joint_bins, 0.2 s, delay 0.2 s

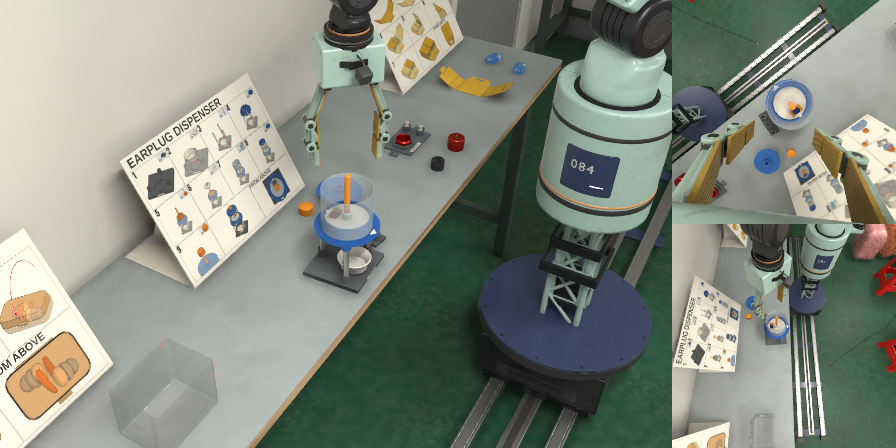R joints 31 31 107 0 41 -76, 649 -370 263, 0 0 -100, 71 -71 0, 111. Torso joints 144. Base. Camera 1810 303 1141, -67 -40 -62, -52 86 0

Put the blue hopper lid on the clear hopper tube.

138 132 136 127 117 119 75 128 128 128 128
